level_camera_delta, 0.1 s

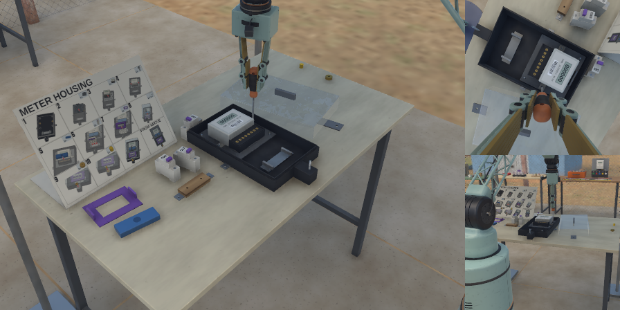R 68 780 1351, 0 100 0, -92 0 40, 31. Camera 966, 0 62 78, 100 0 0

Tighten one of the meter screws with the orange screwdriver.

R500503500500543500491
